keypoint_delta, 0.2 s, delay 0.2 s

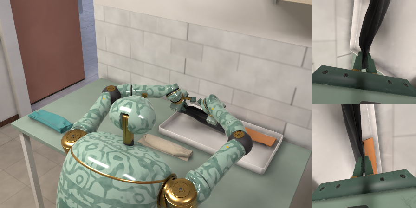R 343 867 1349, 38 75 55, 43 -67 61, 6. L 174 864 1465, 37 74 56, -43 68 -60, 11. Base. Camera 972, 1 50 87, 100 -2 0

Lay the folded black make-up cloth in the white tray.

R504519505507491510502495503 L503519506508491509503495502 B500500500
